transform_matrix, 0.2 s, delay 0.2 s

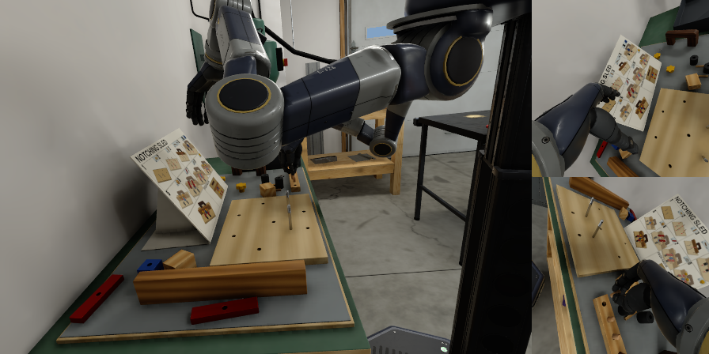R 459 -178 94, 3 5 -100, 39 92 6, 1, tips 15 38 124, 24 54 126, 6 54 125, -9 41 61, -21 40 55. L 522 148 336, 0 0 -100, -94 34 0, 96, tips 15 12 123, 21 -106 124, 4 -106 125, -13 -107 122, -28 -104 102. Base. Camera 131 722 417, 41 -85 -33, -91 -40 -11
right matrix: -0.921 0.388 0.029 0.459 0.389 0.920 0.051 -0.178 -0.007 0.059 -0.998 0.094; gripper: 0.001; thumb: 0.015 0.038 0.124; index: 0.024 0.054 0.126; middle: 0.006 0.054 0.125; ring: -0.009 0.041 0.061; little: -0.021 0.040 0.055
left matrix: -0.341 -0.940 0.000 0.522 -0.940 0.341 0.000 0.148 -0.001 0.000 -1.000 0.336; gripper: 0.096; thumb: 0.015 0.012 0.123; index: 0.021 -0.106 0.124; middle: 0.004 -0.106 0.125; ring: -0.013 -0.107 0.122; little: -0.028 -0.104 0.102
base: 0.000 0.000 0.000

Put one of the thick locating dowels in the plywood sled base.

right matrix: -0.921 0.388 0.028 0.472 0.388 0.920 0.052 -0.080 -0.005 0.058 -0.998 0.107; gripper: 0.000; thumb: 0.016 0.045 0.123; index: 0.023 0.051 0.124; middle: 0.006 0.051 0.124; ring: -0.010 0.041 0.060
left matrix: -0.341 -0.940 0.002 0.522 -0.940 0.341 0.001 0.149 -0.001 -0.001 -1.000 0.336
